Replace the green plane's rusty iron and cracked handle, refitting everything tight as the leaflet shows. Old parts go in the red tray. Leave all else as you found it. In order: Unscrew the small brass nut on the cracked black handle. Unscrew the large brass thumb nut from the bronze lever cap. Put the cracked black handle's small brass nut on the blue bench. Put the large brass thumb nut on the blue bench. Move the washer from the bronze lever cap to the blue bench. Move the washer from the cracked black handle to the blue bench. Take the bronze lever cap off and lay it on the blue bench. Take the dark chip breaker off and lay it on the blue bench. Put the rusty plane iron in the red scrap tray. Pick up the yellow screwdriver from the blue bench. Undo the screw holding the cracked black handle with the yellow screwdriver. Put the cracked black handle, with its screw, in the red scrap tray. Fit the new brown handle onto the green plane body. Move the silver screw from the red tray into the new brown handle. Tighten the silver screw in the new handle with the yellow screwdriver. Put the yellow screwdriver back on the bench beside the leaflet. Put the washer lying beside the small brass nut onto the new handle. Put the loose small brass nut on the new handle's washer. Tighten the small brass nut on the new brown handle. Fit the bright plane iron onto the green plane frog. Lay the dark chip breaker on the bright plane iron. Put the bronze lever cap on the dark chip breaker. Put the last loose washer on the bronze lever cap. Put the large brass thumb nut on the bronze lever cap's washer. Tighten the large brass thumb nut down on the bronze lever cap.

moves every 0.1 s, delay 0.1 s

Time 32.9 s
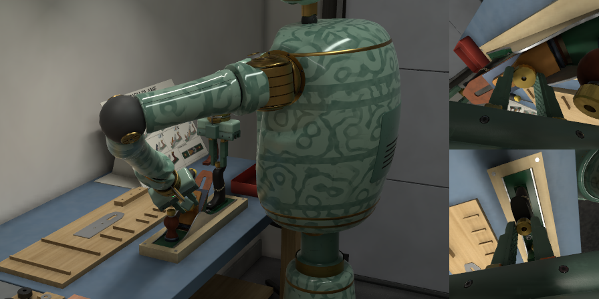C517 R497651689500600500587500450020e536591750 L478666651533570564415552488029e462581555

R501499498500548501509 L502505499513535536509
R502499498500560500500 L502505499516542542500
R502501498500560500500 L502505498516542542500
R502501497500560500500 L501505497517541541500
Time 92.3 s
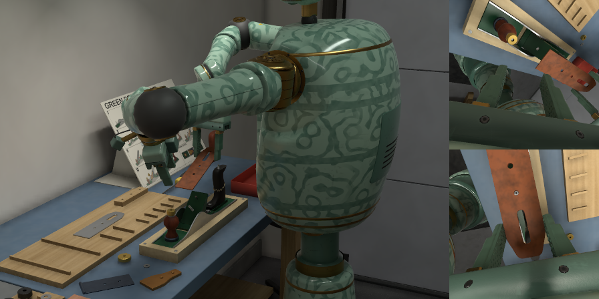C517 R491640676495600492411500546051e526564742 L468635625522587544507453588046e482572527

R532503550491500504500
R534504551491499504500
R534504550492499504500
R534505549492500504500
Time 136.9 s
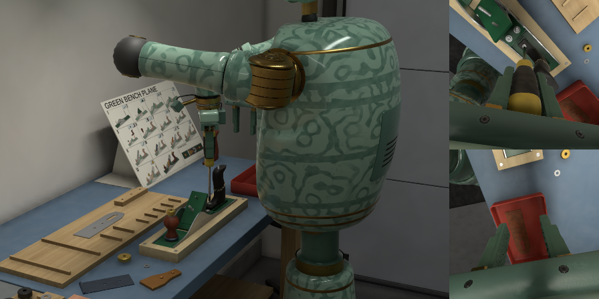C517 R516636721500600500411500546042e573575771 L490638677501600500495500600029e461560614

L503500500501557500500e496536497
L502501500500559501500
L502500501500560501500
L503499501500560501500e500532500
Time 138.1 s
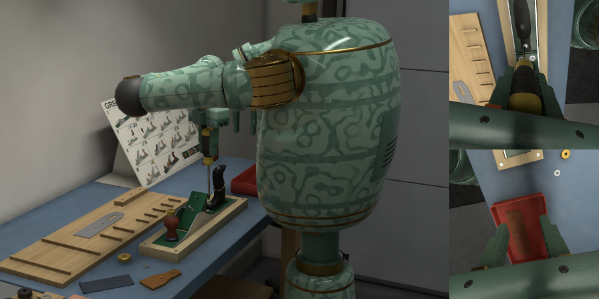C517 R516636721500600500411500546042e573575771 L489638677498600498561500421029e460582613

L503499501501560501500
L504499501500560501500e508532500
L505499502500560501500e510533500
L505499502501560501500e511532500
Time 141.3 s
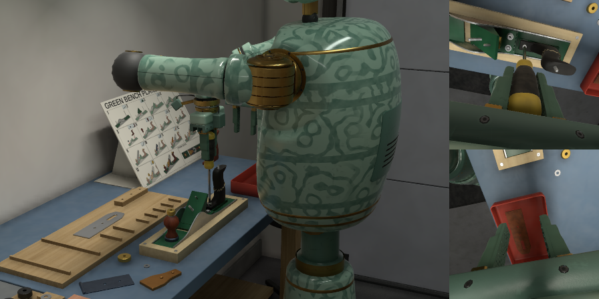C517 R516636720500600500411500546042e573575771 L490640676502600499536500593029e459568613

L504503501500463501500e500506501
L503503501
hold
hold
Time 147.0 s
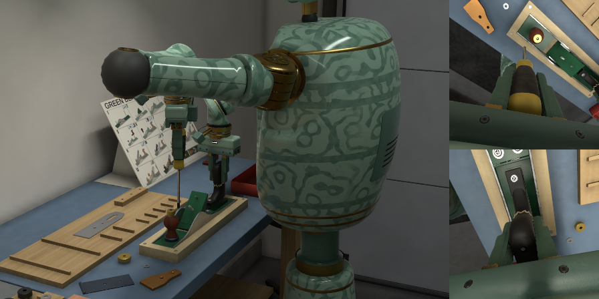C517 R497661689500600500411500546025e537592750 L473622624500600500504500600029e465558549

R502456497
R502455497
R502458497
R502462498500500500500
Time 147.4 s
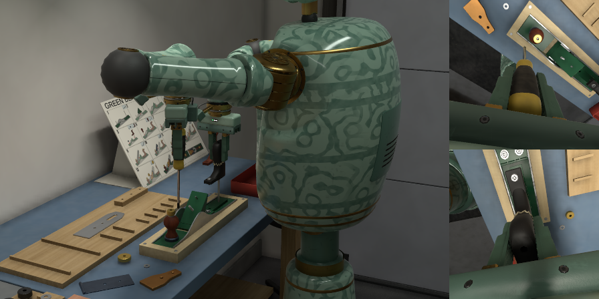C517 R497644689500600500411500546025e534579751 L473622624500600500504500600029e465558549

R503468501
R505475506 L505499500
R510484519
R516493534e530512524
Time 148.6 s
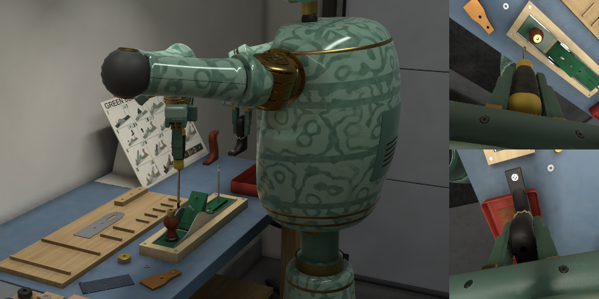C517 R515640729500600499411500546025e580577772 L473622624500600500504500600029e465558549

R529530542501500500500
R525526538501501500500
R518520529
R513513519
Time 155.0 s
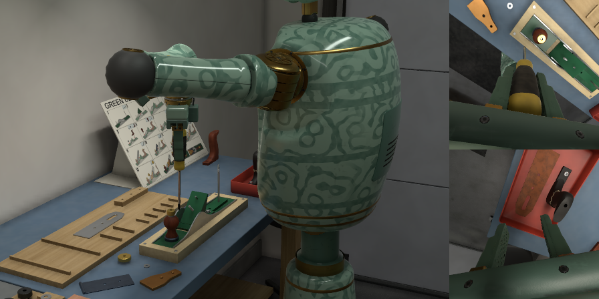C517 R547641749500600500402500482044e626567762 L474622620500600500500500600029e468558546

B500500561
B500500562
B500500554
B500500539
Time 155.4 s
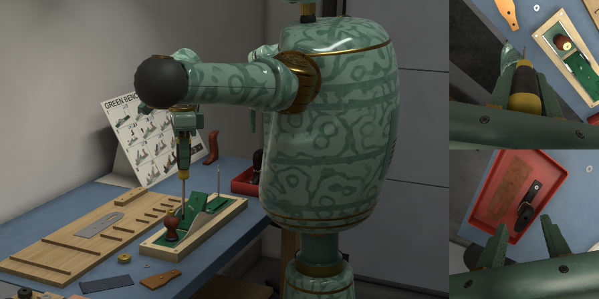C517 R528641743500600500406500466044e605567769 L478622604500600500483500599029e484558531

B500500520
hold
hold
hold
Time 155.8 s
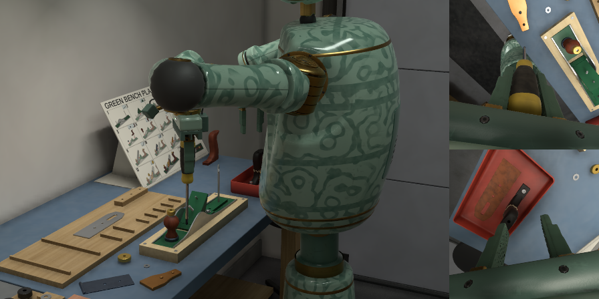C517 R522641741500600500408500461044e595567772 L479622600500600500478500598029e491558525

hold
R500506505500505500500
R497511512500510500500
R492519524500518500500
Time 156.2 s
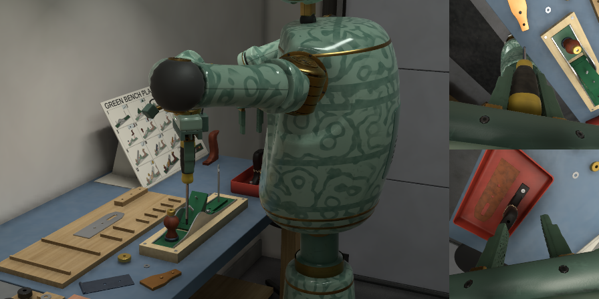C517 R521642742500600500406500465044e595567772 L479622600500600500478500598029e491558525

R488524534500526500500
R484522543500532501500
R481518549500535501500
R479511553500537501500
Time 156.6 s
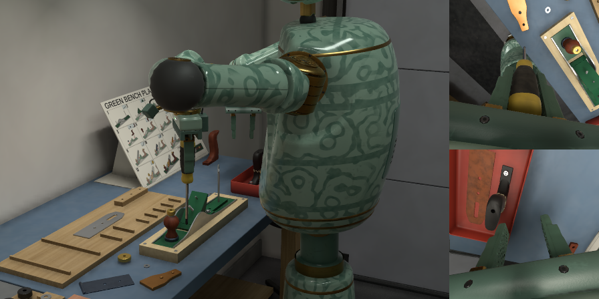C517 R515650756500600499400500503044e591569773 L479622600500600500478500598029e491558525

R478505556500537500500
R478502556500537500500
R478501555501536501500
R478501553501536501500
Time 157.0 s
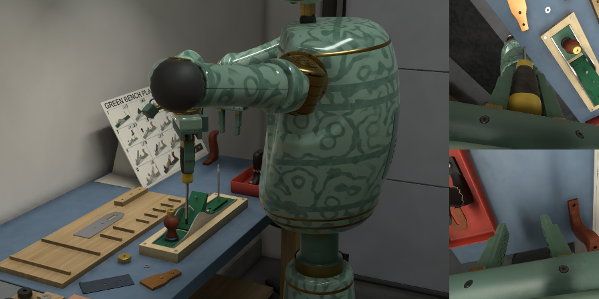C517 R505653779501600499415501553044e585571774 L479622600500600500478500598029e491558525

R477502549500535501500
R477502543499531501500
R478503535499527501500
R483503523500519501500e431520492
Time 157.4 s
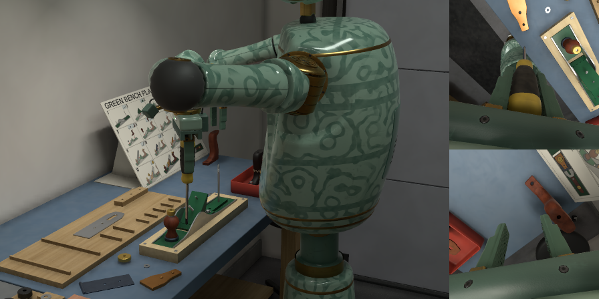C517 R496653799500600498449502586044e574576775 L479622600500600500478500598029e491558525

R488503509500511501500
R492500498
hold
hold
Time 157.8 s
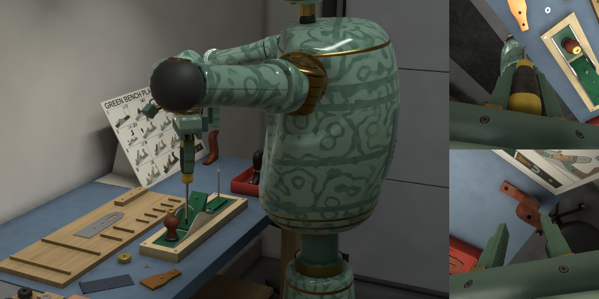C517 R493654808500600499468501595044e566578775 L479622600500600500478500598029e491558525

hold
R496501481499494501500
hold
R495503481499490501500
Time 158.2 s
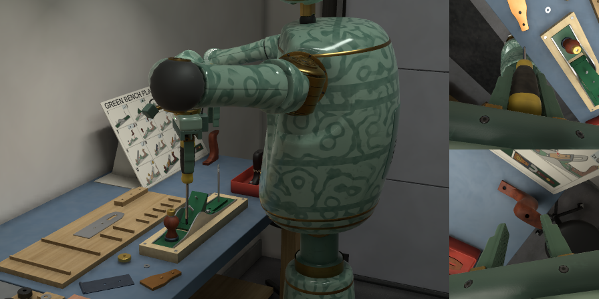C517 R493654809500600500468500595044e566578775 L479622600500600500478500598029e491558525

R495505481499484501500
R495509481499475501500
R495512482499466501500
R495515482499460501500
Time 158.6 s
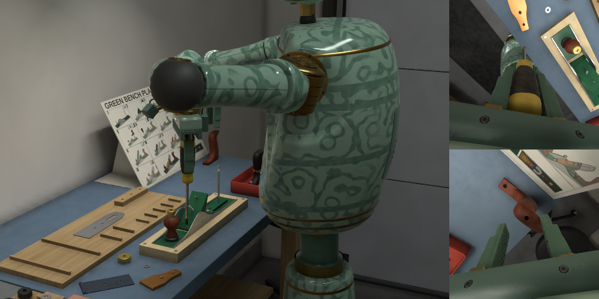C517 R493656809500600500451500587044e566579775 L479622600500600500478500598029e491558525

R495515482499457501500
R494517482499459501500
R494519481499462502500
R494522479499471502500
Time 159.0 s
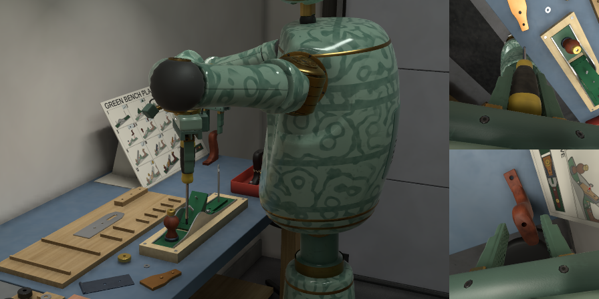C517 R493662810500600499416501554044e563582774 L479622600500600500478500598029e491558525

R493527476498481502500
R492527475
R491521474
R492513474498493502460
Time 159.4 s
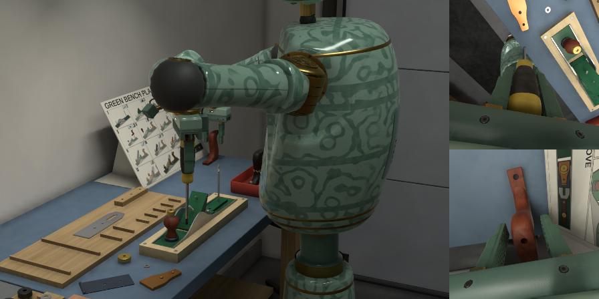C517 R493672810500600499408500540044e560586773 L479622600500600500478500598029e491558525

R492506473498492502460
R492502474497492502468
R492501473
hold
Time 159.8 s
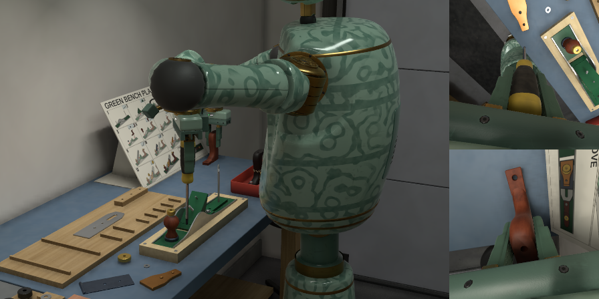C517 R493674810500600499409500541026e559588773 L479622600500600500478500598029e491558525

R492501473
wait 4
R492492474
R493481475498492501500
R494465473e471496494
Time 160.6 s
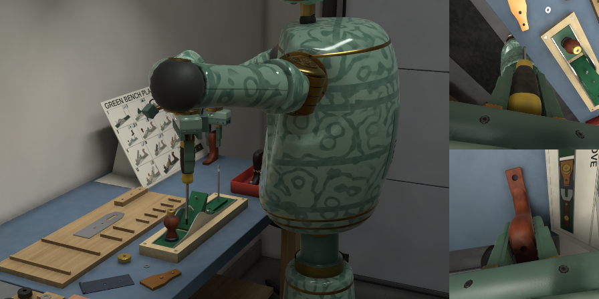C517 R493673810500600499409500540025e559587773 L479622600500600500478500598029e491558525

R495453469499492501500
R496445463
R498445454499493501500
R498450447
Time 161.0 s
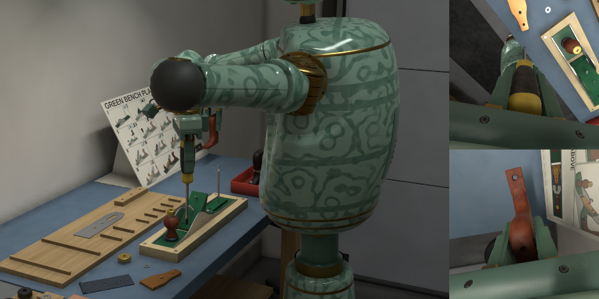C517 R493655807500600501408500540025e567579775 L479622600500600500478500598029e491558525

R498456442498492500500
R497467436498492500500
R497477432499493500500
R498486428499493500500
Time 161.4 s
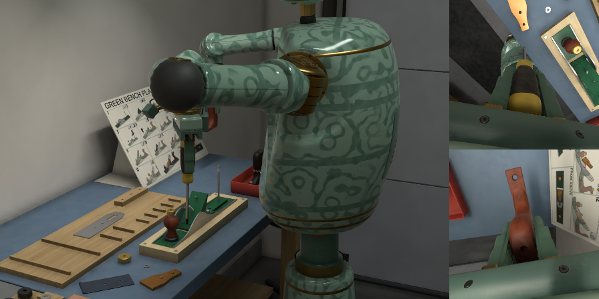C517 R492637789500600501407499537025e574574775 L479622600500600500478500598029e491558525

R499492426
R500495425499494500500
R501496425499494500500e444507495
R501496425499494500500
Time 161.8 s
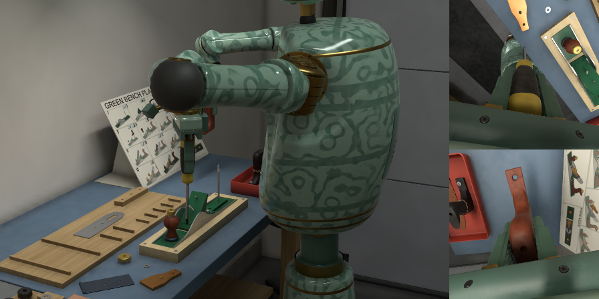C517 R490633763500600501406499533025e572574775 L479622600500600500478500598029e491558525

R501495426499494500500
R502495426499494500500
R502495427499494500500
R503495427499494500500
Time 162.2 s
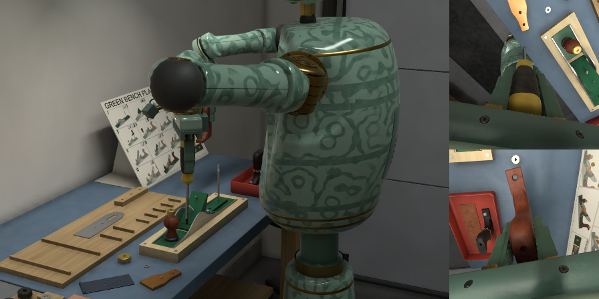C517 R487631735500600501404499529025e558574774 L479622600500600500478500598029e491558525

R503495428499494500500
R503495428499495500500
R503495429499495500500
R503495432
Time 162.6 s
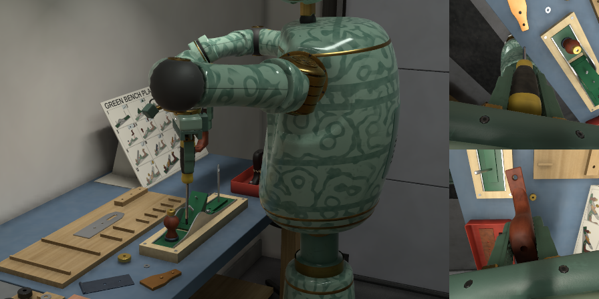C517 R485630708500600501403500525025e535573766 L479622600500600500478500598029e491558525

R502495437499496500500
R502496451
R502497466
R503498482
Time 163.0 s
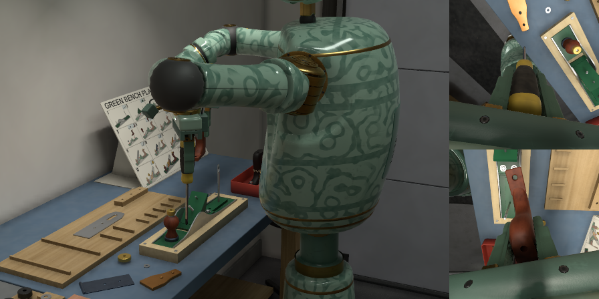C517 R484628684500600501402500521025e515570752 L479622600500600500478500598029e491558525

R503499492
hold
hold
hold
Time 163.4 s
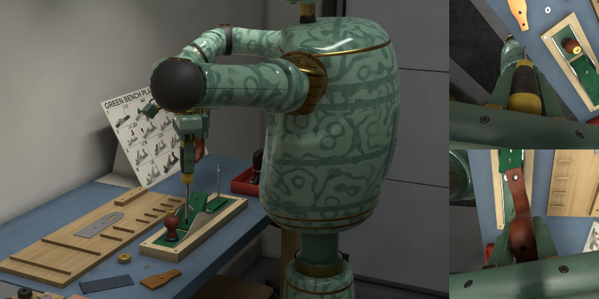C517 R484628680500600500402500521025e513569749 L479622600500600500478500598029e491558525

hold
R504499496
R503499495
hold
hold
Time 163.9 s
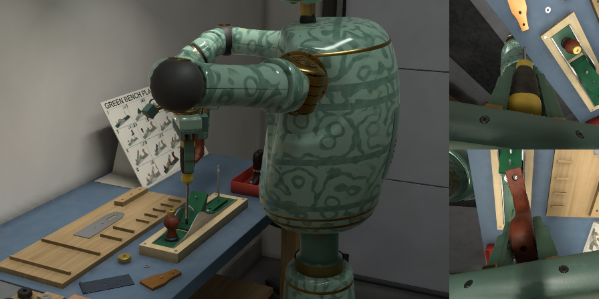C517 R483628680500600500402500521025e512569748 L479622600500600500478500598029e491558525

R504499497
hold
B500500496
B500500483
B501500464
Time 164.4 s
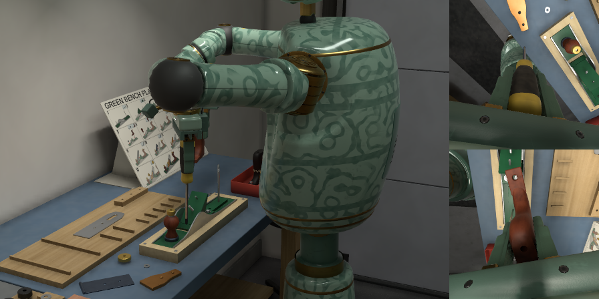C517 R484628681500600500402500522025e513569748 L479622600500600500479500598029e491558526

B502500448
B502500439
B501500437
B501500443
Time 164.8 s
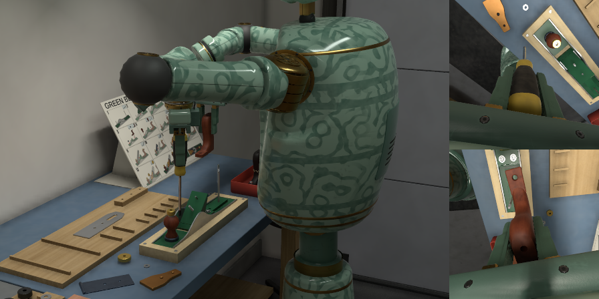C517 R491628693500600500407500536025e528569755 L474622615500600500494500600029e476558537

B501500456
R504499495 B501500474
hold
hold
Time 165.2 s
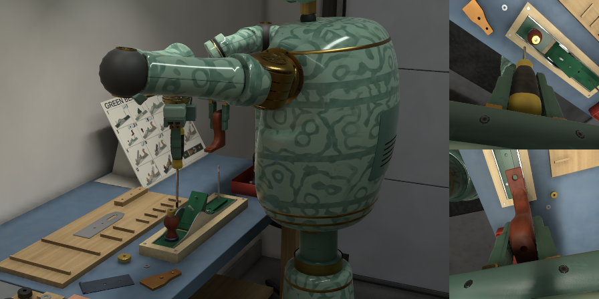C517 R497628701500600500411500546025e543569759 L472622625500600500505500600029e464558550

hold
hold
hold
hold
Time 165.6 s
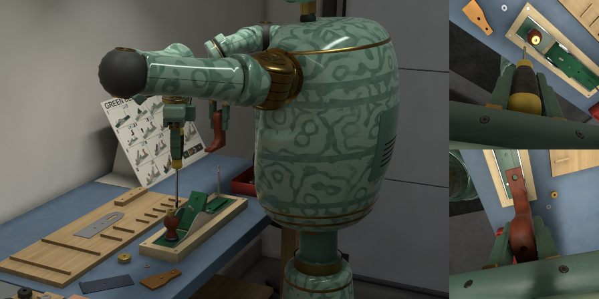C517 R497628701500600500411500546025e543569759 L472622625500600500505500600029e464558550

hold
hold
R503502490
R503506484
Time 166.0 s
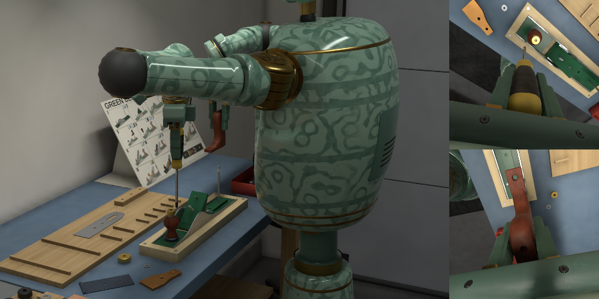C517 R497628701500600500411500546025e543569759 L472622625500600500505500600029e464558550

R502510476
R501512472
R501511474
R501508480
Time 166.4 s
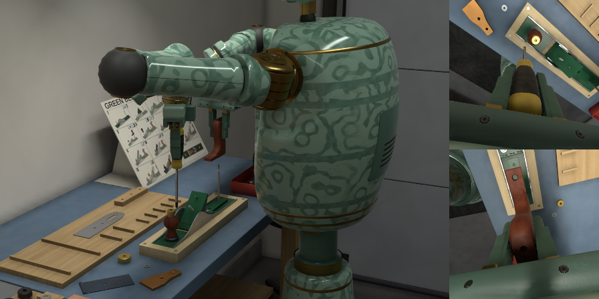C517 R497632692500600500411500545025e537571755 L472622625500600500505500600029e464558550

R501504488499500501500
hold
hold
hold
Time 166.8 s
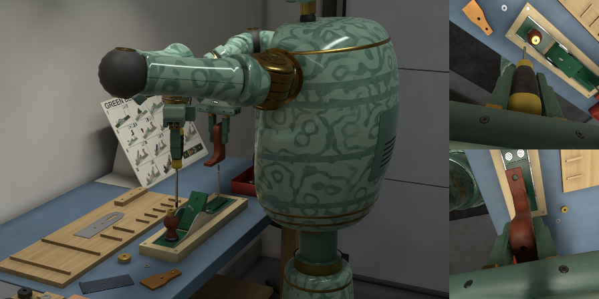C517 R497634689500600499411500545025e534573752 L472622625500600500505500600029e464558550

hold
hold
hold
R501499496
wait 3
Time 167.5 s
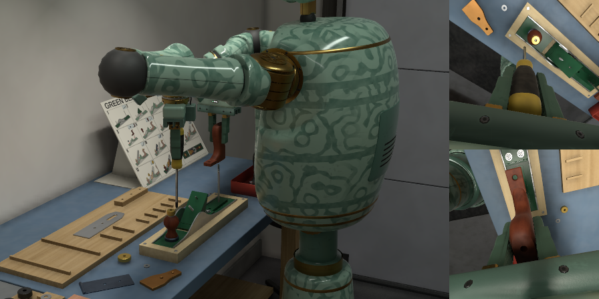C517 R497634689500600499411500545025e534573752 L472622625500600500505500600029e464558550

R502505497
R503510497
R502513498
R502511497
R502507497
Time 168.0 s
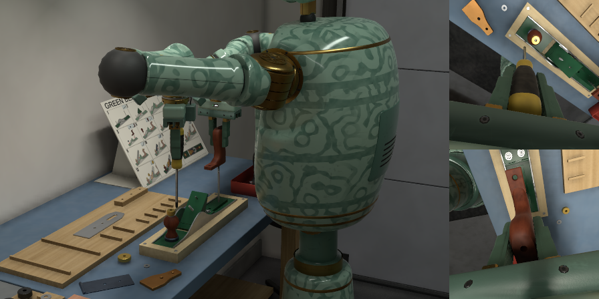C517 R497637689499600499411500545025e534575752 L472622625500600500505500600029e464558550

hold
hold
hold
R501507497
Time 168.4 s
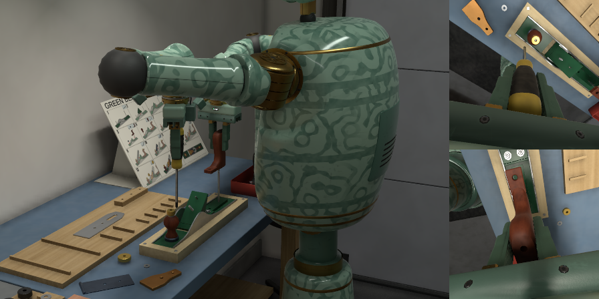C517 R497639689499600499411500545025e534577752 L472622625500600500505500600029e464558550

R501516497501501499500
R501527497
R501535497e504538495
R502540498
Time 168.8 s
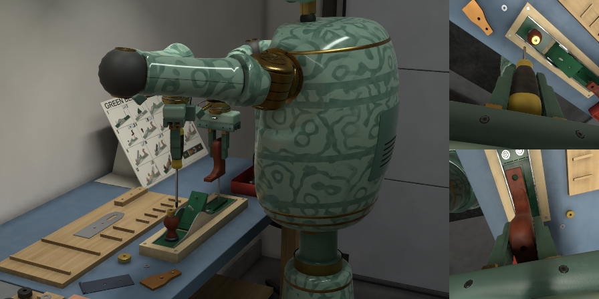C517 R497647689501600500411501546025e534581751 L472622625500600500505500600029e464558550

R502539498
R502532498
R502524498
R502517498
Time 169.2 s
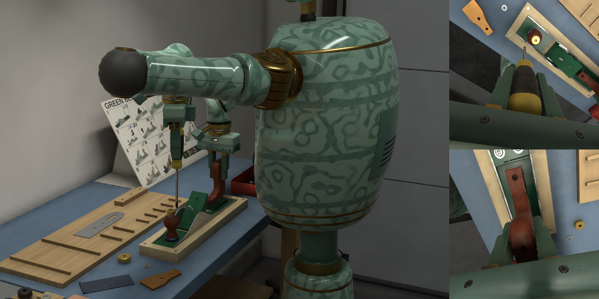C517 R497661689501600500411501546025e537594750 L472622625500600500505500600029e464558550

R502512498
R502507498
hold
hold
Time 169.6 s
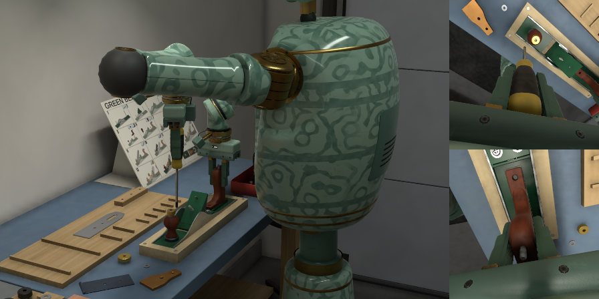C517 R497665689500600500411500546025e538597749 L472622625500600500505500600029e464558550

R502500499
hold
hold
hold
R502500498500500500515
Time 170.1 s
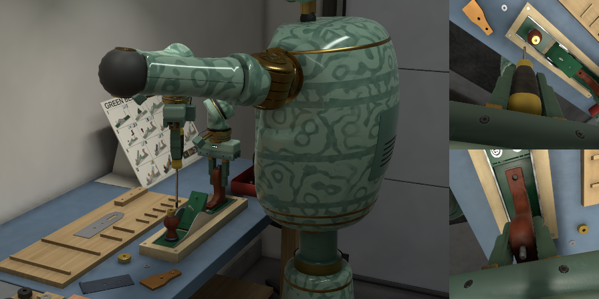C517 R497665689500600500411500546025e538597750 L472622625500600500505500600029e464558550

hold
hold
R503495498
R502487497501499500500
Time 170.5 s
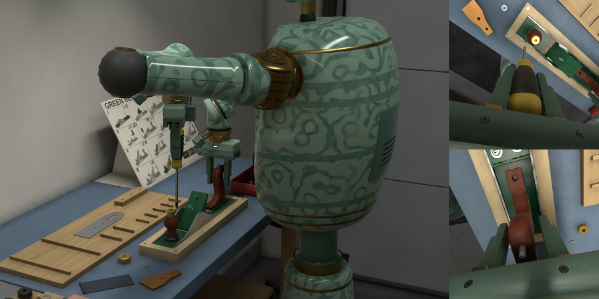C517 R497665689500600499411501546040e538597750 L472622625500600500505500600029e464558550

R502476497
R501466497
R502466501501494500500
R503472505501485500480
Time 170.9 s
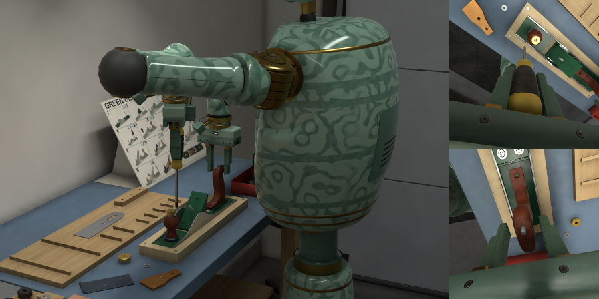C517 R497654689500600499411500545040e536590751 L472622625500600500505500600029e464558550

R505483513501470500500
R507492520501456500500
R508497525501448500500e521516512
R509498525502446500500e521518511
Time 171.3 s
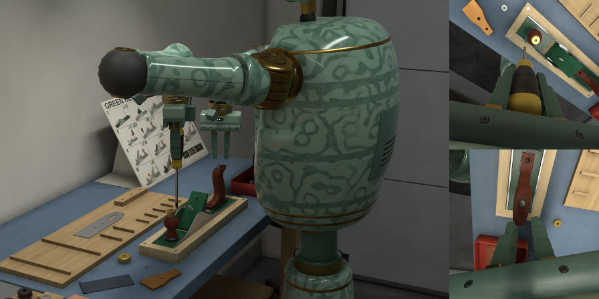C517 R499647696500600500400500498020e540585756 L472622625500600500505500600029e464558550

R510500525502446500500
R512502526502445499500
R516506529502446497500
R520510532502446495500
